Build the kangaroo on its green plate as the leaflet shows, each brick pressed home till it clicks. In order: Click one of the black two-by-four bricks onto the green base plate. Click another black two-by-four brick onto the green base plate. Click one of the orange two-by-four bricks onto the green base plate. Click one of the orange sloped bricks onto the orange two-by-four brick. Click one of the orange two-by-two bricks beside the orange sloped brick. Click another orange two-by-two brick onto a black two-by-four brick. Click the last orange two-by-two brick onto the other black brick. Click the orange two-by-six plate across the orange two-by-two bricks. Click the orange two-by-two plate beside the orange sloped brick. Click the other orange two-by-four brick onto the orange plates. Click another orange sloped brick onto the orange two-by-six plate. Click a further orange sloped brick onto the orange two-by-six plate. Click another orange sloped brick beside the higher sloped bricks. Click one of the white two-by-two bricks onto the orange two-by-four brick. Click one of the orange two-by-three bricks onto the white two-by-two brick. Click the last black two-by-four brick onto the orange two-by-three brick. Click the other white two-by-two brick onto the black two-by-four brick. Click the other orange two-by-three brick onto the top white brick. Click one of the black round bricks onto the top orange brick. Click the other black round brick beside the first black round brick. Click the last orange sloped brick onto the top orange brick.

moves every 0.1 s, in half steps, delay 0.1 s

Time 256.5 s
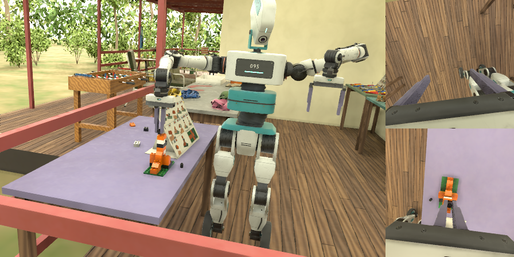C515 R468611621500600500403500524014e474530695 L664578637500600500403500525128e719504688

R500506500
R500506500
R500510500
R500516500
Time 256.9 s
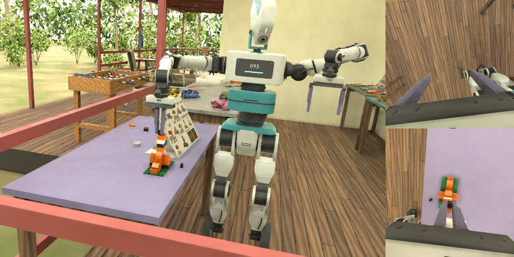C515 R468612621500600500403500524014e474531695 L664578637500600500403500525128e719504688

R500514500502498500500
hold
R500506500
R500502500
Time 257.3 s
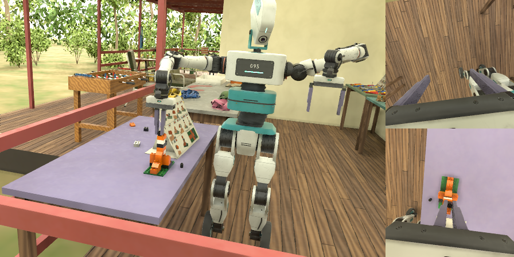C515 R468613621500600500403500523014e475531694 L664578637500600500403500525128e719504688

hold
hold
R500502500500500500514
R500502500500500500510
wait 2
R500500500
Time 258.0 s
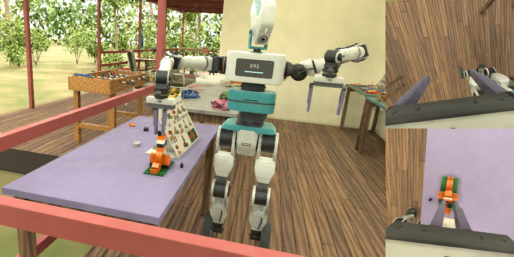C515 R468613621500600501403500523024e475531694 L664578637500600500403500525128e719504688

hold
R500488500
R500470500
R514454503500504500500
R543448511500510500500e494460517
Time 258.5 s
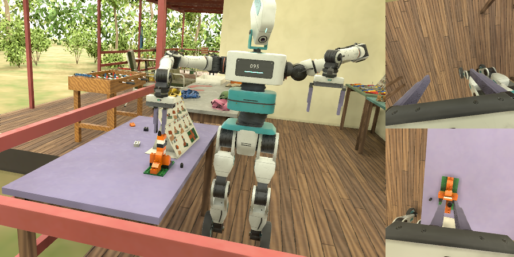C515 R468610621500600501403500523024e475530695 L664578637500600500403500525128e719504688

R569470519500518500500e492466517
R589508524500524500500
R589550524500530498512
R575580521500534498500
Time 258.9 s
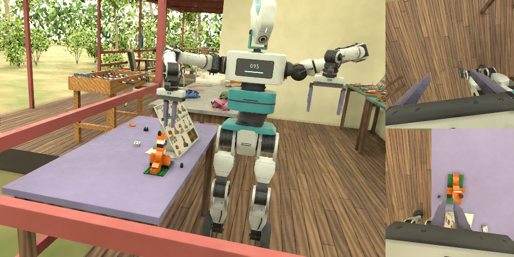C515 R485606625500600500407500538024e473525698 L664578637500600500403500525128e719504688

R558598514500534498500
R541606510500532500500
R527608507500530500500
R517604504498526500500
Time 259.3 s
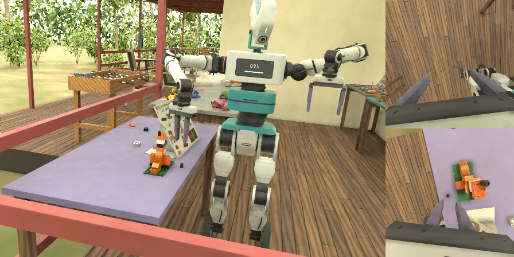C515 R496628629500600501420499560036e475534694 L664578637500600500403500525128e719504688

R508588502498520500500
R502564500500512500500
R500536500
R500514500
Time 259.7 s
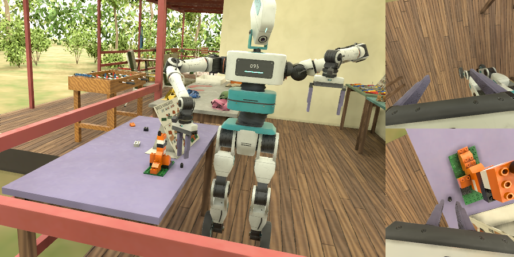C515 R498644629500600501428499569036e477541692 L664578637500600500403500525128e719504688

R500502500498500500500
hold
hold
R500520500
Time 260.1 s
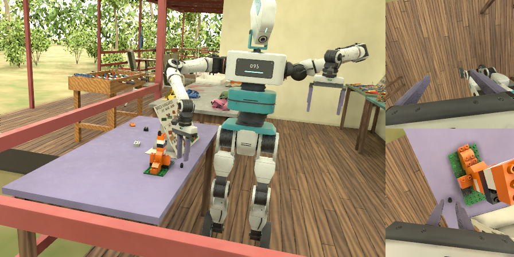C515 R498646629500600500428500570036e477542692 L664578637500600500403500525128e719504688

R500538500
R500540500
R500528500
R500516500
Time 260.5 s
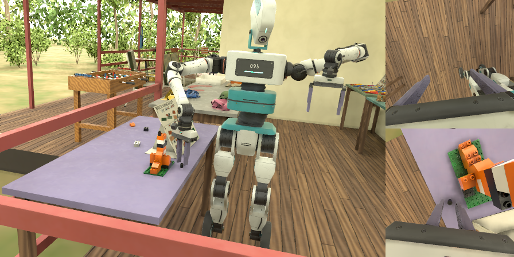C515 R498653629500600500428500570036e479546690 L664578637500600500403500525128e719504688

R500510500
R500506500
hold
hold
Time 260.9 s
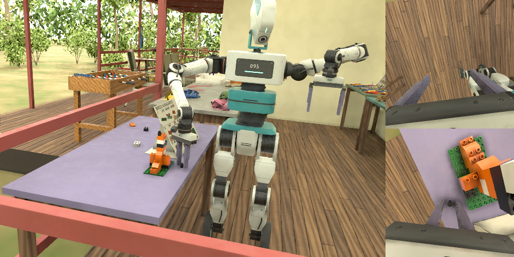C515 R498655629500600500428500570036e480547690 L664578637500600500403500525128e719504688

R500498500500500500464
hold
hold
hold
hold
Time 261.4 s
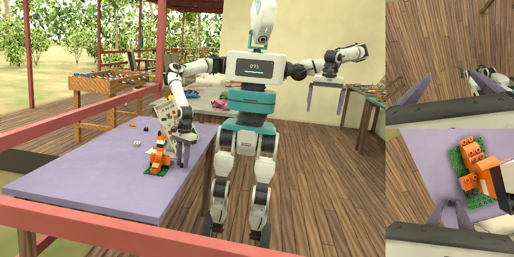C515 R498654629500600500428500570015e480547690 L664578637500600500403500525128e719504688

hold
hold
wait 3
R500478500e496482501
R498450500500506500500e488464507
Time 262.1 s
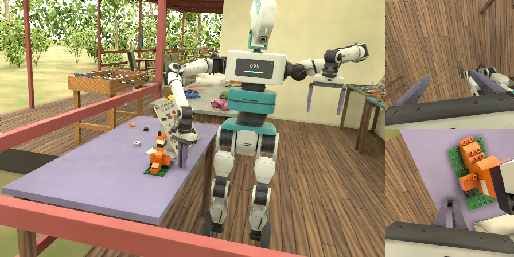C515 R498653629500600500428500570014e479545690 L664578637500600500403500525128e719504688

R492418498500524500500e483452512
R484398496502544500500e481446518
R470386488502560500500e485444517
R458386485502570499500e487450519
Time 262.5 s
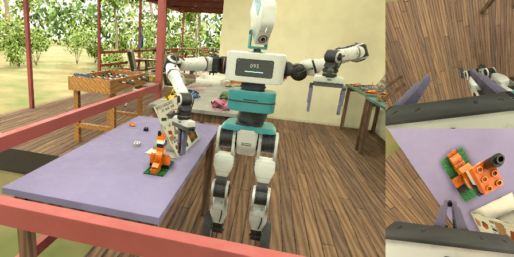C515 R494632628500600500452500588014e475534694 L664578637500600500403500525128e719504688

R449388481500576498500e492450515
R439396479500576500500e498458508
R432406475502568500500
R432422475502556500500
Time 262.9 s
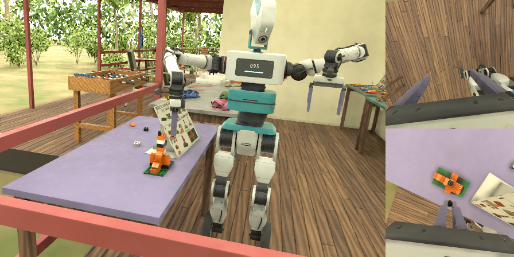C515 R483611624500600500500500600014e474526697 L664578637500600500403500525128e719504688

R449464481500538502500
R470504488500520502500
R485514494
hold
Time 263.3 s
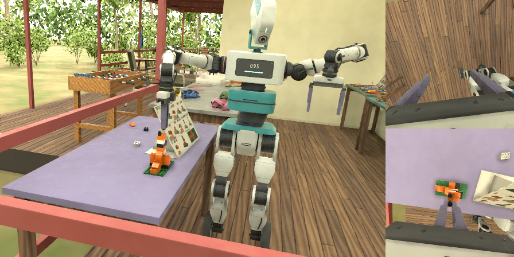C515 R473605620500600500524500597014e476525694 L664578637500600500403500525128e719504688

R500500500
hold
R500504500
R500518500
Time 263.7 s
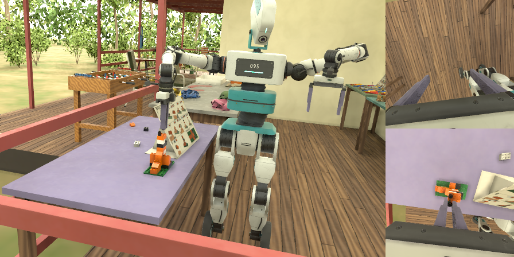C515 R473606620500600500524500597014e476525694 L664578637500600500403500525128e719504688

R502530500
R500528500
R498518501
R498510501
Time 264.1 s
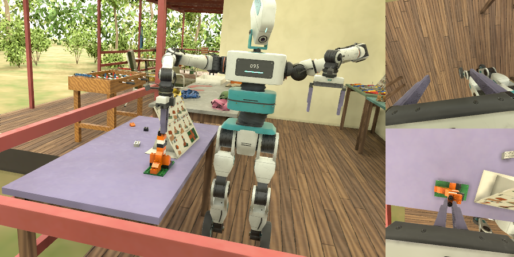C515 R473611620500600500524500597014e476527694 L664578637500600500403500525128e719504688

R498506501
R498504500
R498506500
R500512500
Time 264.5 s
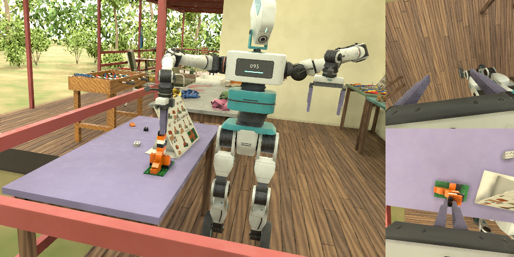C515 R473612620500600500524500597014e476528694 L664578637500600500403500525128e719504688

R500514500500500502500
R500512500
hold
R500506500
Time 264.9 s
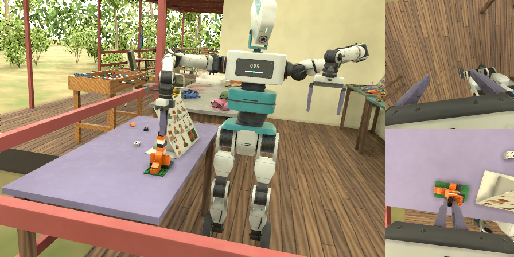C515 R473613620499600500524500597014e476528694 L664578637500600500403500525128e719504688

R500502500
hold
hold
R500502500500500500514
R500502500500500500510
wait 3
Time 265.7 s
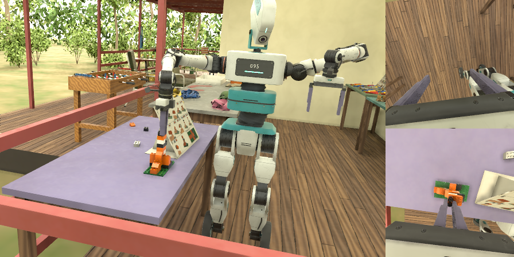C515 R473613620499600500524500597025e476528694 L664578637500600500403500525128e719504688

hold
R500486500
R500462500
R485452517500502500500
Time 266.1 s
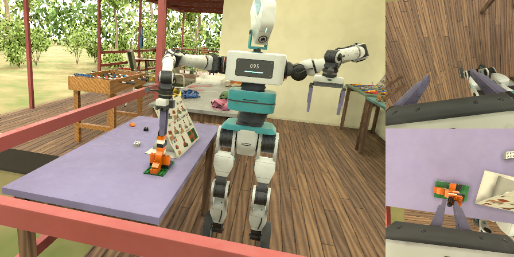C515 R473611620499600500524500597024e476527694 L664578637500600500403500525128e719504688

R457460547500504500500
R431478571500508500500
R419496587500510500500
R417508593502510500528
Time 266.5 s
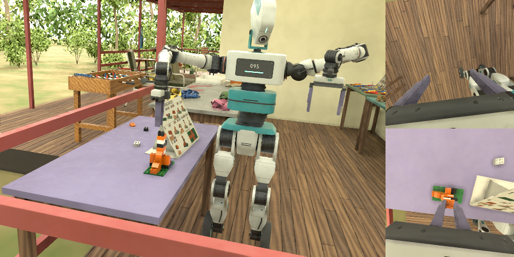C515 R462604632499600499528501596024e467524709 L664578637500600500403500525128e719504688

R419514595502510500500e465506582
R422516598501512502500e471504583
R423518600501512502500
R425518601501514502500
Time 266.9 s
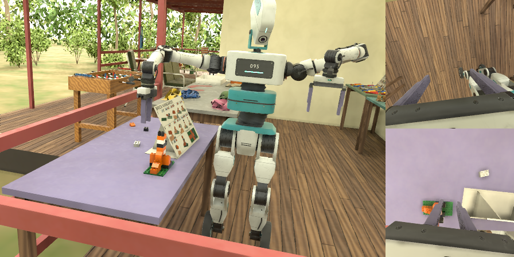C515 R445607653498600500536501593052e460526728 L664578637500600500403500525128e719504688

R429520604503514503500
R433522605503514503500
R439524606502514500500
R442524609501514502500
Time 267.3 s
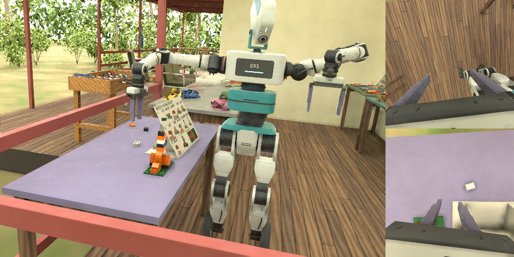C515 R429611676496600501546501589052e458532746 L664578637500600500403500525128e719504688

R443524612501516502500
R449524613503516503500
R453524614503516503500
R459526615501514502500e521532571
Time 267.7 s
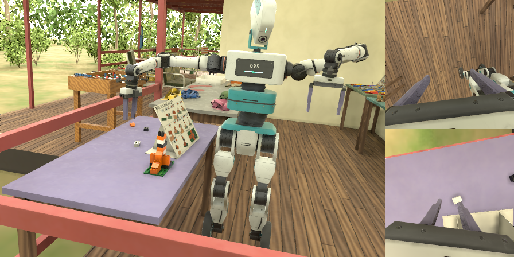C515 R419616697495600502554501584052e460537759 L664578637500600500403500525128e719504688

R462528618501514502500e526538568
R468528620503516503500
R472528619504516501500
R476528622504516501500
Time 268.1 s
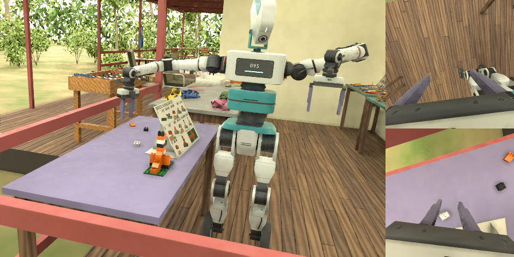C515 R411622723494600504564501577052e466545775 L664577637500600500403500525128e719504688

R480528623501514502500e534524554
R484528622501514502500e535524550
R488528621503514503500e533518543
R492530622503514503500e535512542
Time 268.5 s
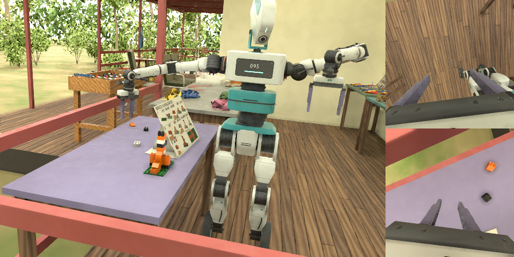C515 R406629753494600506573500568052e474550788 L664578637500600500403500525128e719504688

R496530623501512502500e532512537
R498532623502512500500e532510531
R501532622504512501500e525514523
R505534619504510501500
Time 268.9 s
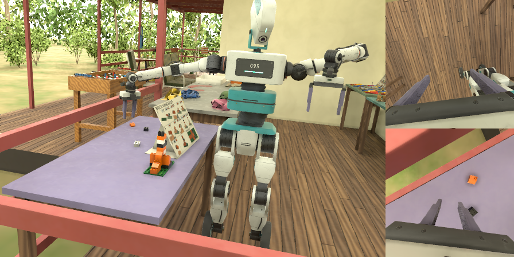C515 R405635776494600508578500562052e480552794 L664578637500600500403500525128e719504688

R506534615501508502500
R505534596501508502500
R503534563502506500500
R501524531
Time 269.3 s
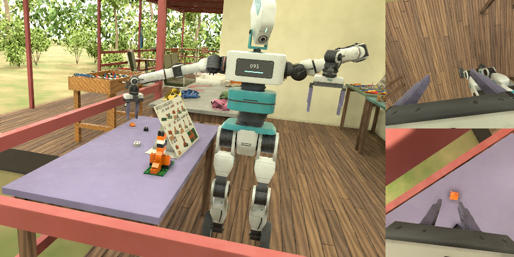C515 R407643802494599509583500556052e483556796 L664578637500600500403500525128e719504688

R500510510
hold
hold
hold
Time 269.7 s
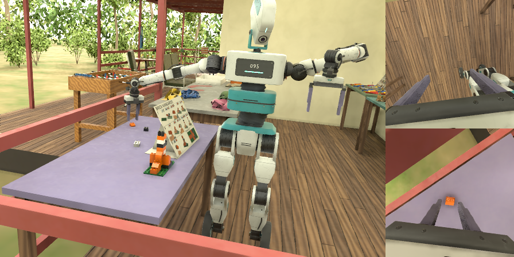C515 R407645805494599510583500556052e483556796 L664578637500600500403500525128e719504688

R500520500
R500540500
R498538500
R498526500
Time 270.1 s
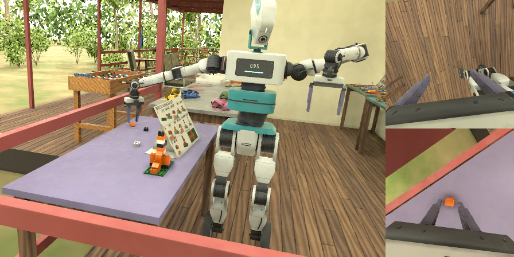C515 R407651805494599510583500556052e482559793 L664578637500600500403500525128e719504688

R500516500
R500512500
hold
hold
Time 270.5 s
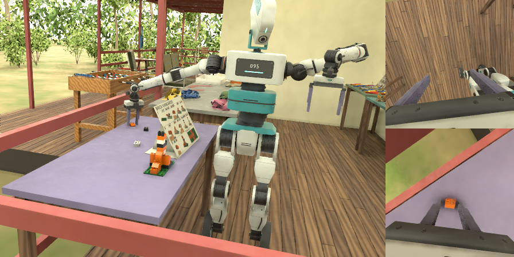C515 R407654805494599510583500556052e481561792 L664578637500600500403500525128e719504688

hold
R500500500500500500460
R500500500500500500460
R500500500500500500460
hold
R502500500500500500460
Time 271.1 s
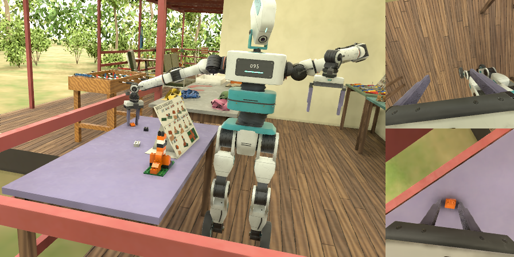C515 R406654805494599510583500556046e481561792 L664578637500600500403500525128e719504688

R502500500500500500490
R500500500500500500490
R500500500500500500490
hold
R500500500
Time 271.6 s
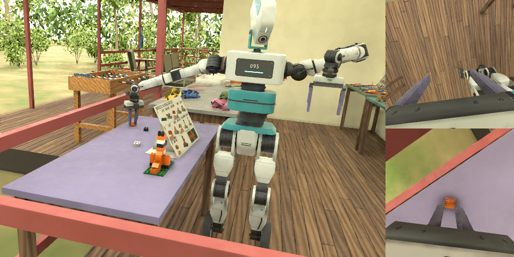C515 R407654805493599510583500556031e481561792 L664578637500600500403500525128e719504688

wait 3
R499478498
R498456491500498500500e512482519
R499452456500490500500
R496458417500480500500
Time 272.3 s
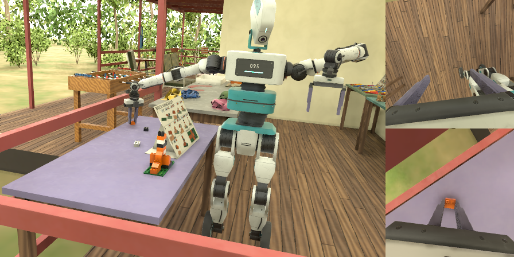C515 R406648803493599510582500557031e483557795 L664578637500600500403500525128e719504688

R492462391500472500500
R494466385499468498500e483486487
R496468384499466498500e482490483
R497468380498464500500e478488480
